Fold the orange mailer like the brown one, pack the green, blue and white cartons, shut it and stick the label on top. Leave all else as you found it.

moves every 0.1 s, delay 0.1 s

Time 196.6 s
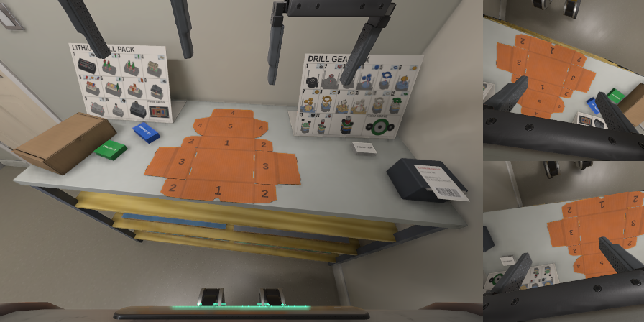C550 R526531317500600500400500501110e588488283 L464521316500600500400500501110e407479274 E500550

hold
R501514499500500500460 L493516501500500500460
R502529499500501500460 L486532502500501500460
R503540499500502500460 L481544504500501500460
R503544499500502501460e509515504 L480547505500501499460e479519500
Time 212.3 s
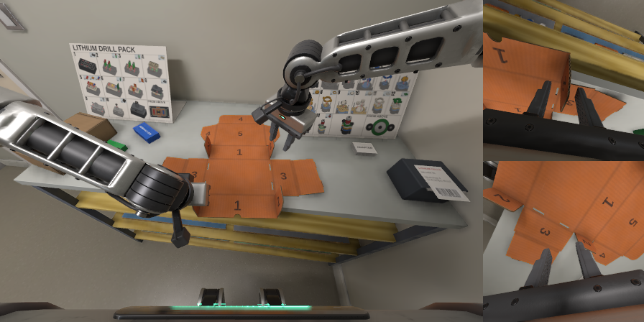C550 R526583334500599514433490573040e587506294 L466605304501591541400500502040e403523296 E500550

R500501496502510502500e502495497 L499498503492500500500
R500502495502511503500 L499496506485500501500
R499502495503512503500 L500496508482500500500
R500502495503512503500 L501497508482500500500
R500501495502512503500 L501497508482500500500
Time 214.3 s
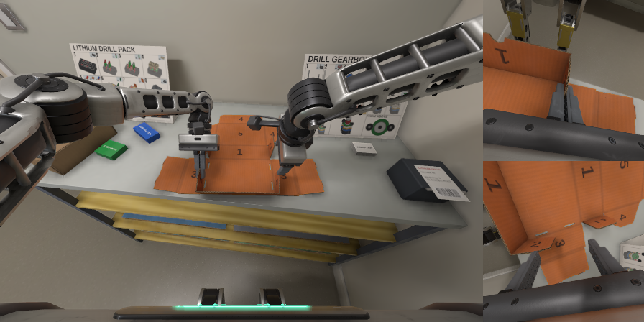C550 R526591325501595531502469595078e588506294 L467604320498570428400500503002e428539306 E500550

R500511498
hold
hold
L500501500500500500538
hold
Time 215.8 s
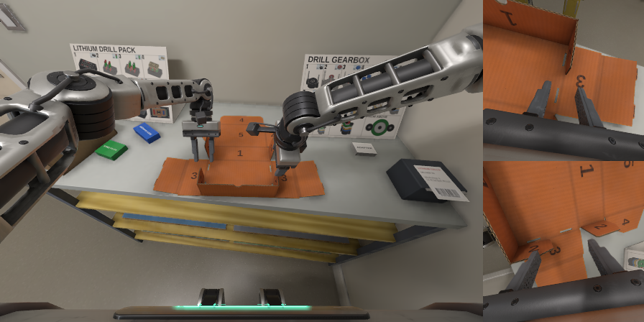C550 R526596330501596530502470595078e586509296 L467605342499587451400500502040e437535308 E500550

L499500543517500500500
L500500538514500500500
L500500531511500500500
L500501518507500500500
hold
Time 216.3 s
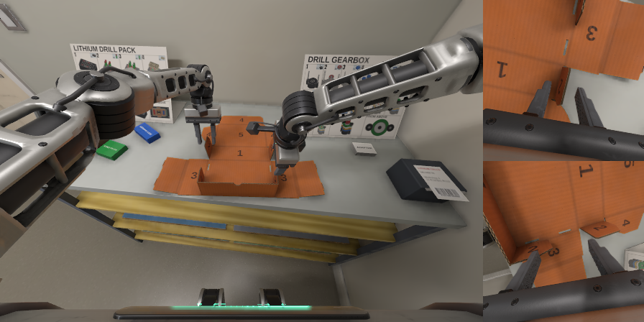C550 R526596330500596529502471596078e586510296 L467604361499597475400500502040e445536308 E500550

hold
hold
hold
L501501501
L501502502
hold
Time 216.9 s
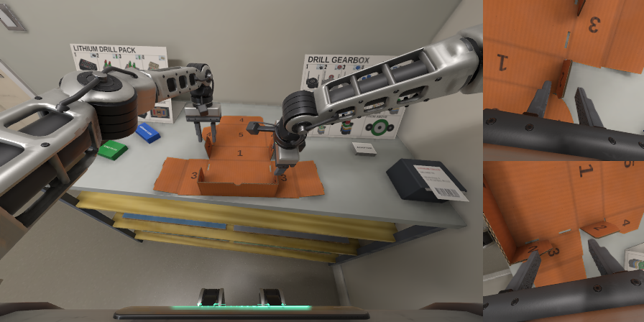C550 R526596330500596529502471596078e586510296 L467604361499597476400500502040e445536308 E500550

hold
hold
L501501500498501500460
L501501498497502500500
L501500499501501500500
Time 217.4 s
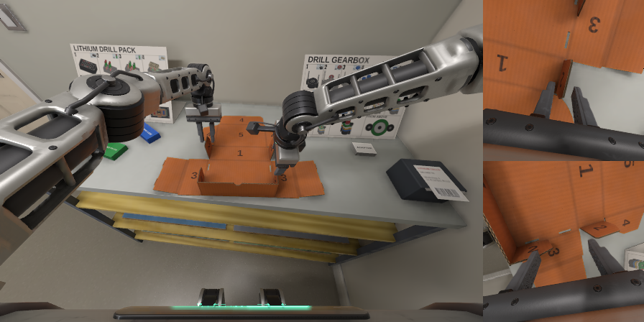C550 R526596330500596529502471596077e586510296 L468605361499597474400500504003e448538308 E500550

L499498498506500501500
L498497497508500500500
L498497496509500500500
L499496495512500500500
L499495493516501500500
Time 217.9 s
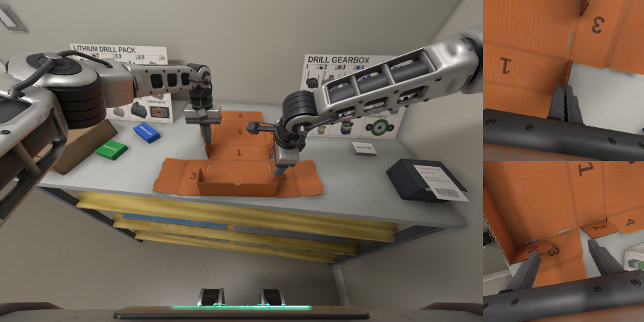C550 R525596331500596529502471596078e586510296 L468603358500599489400500503002e430528307 E500550

L499495491519501500500e467470490
L499496491519501500500e473472489
L500497490519501500500e478477489
L500498490519501500500
L500499490518501500500e484488491
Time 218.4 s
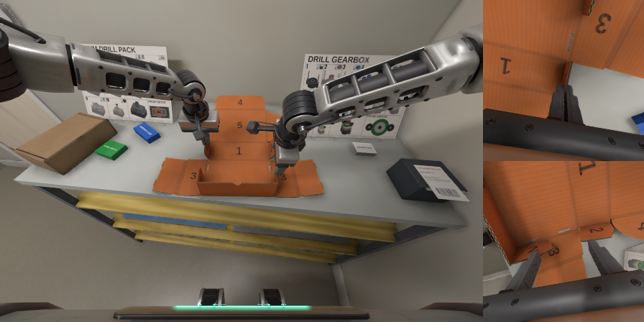C550 R526596331500596530502470596077e586509296 L468600353501597524400500503002e416514302 E500550

L500500490517501500500e483498492
L500501489518501500500e484507494
L500502489518501500500e484514495
L501503490518501500500e488516497
L501504490518501500500
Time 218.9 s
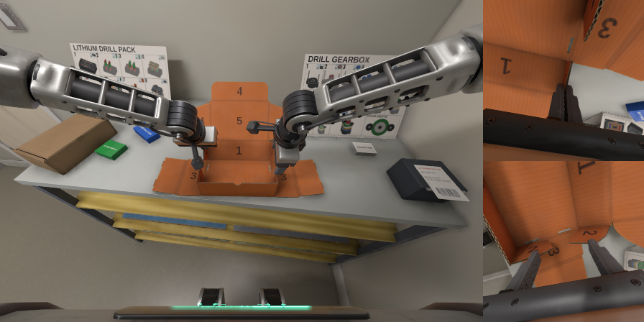C550 R526596331500596530502470596077e587509296 L468599347502583556400500503002e407517298 E500550

L501505490517501500500
L501506490517501500500
R502509502500501499500 L501506492515501500500e502517503
R502511501498501499500 L504507492511501500500e515504508
R502511500496500500500 L507507492509501500500e548470518
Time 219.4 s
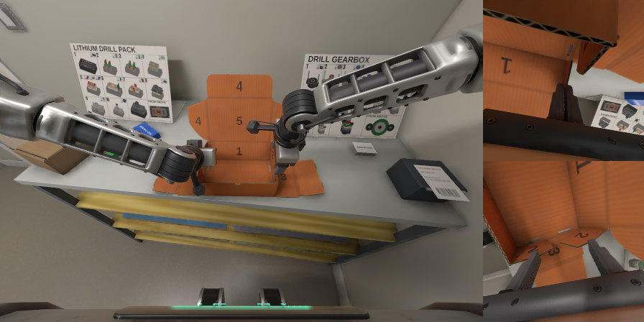C550 R526597331501596527503473596077e586510297 L468600342502561579400500503002e408525300 E500550

R502513499493501500500 L503505496506500500500e560455517
R502515499490501500500 L500503499501501501500e537471507
R501514499490501500500 Le511491501
R501513499495501500500
hold
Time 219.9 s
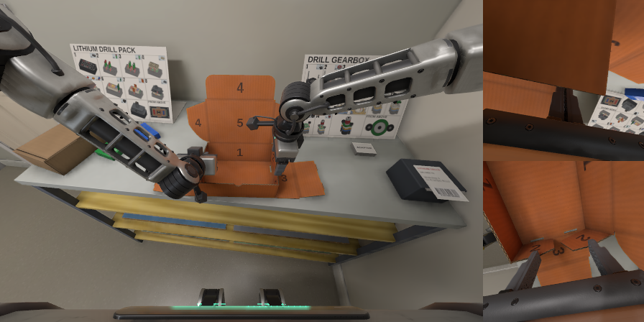C550 R526598330500599513504487599077e585512298 L469601341503556583400500504002e424513304 E500550

R502512499
hold
L500501501500500500500
hold
hold
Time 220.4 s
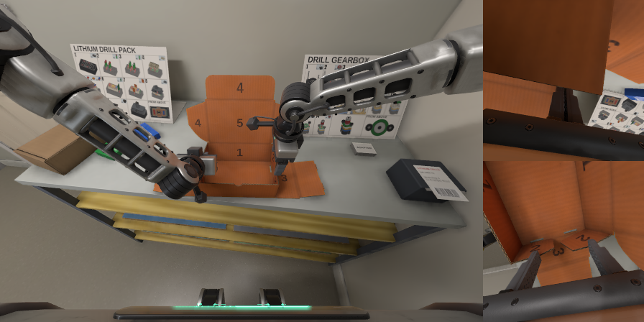C550 R526598330500599514504486599077e585512298 L468601341503556583400500503002e424513304 E500550

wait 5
R502512497498500500497 L500501501500500500528
R502512495497500500500
R502512494496500499497
R502512493496500499497 L500498501499500501500
R502512493496500500497 L499490496495500501500e487491494
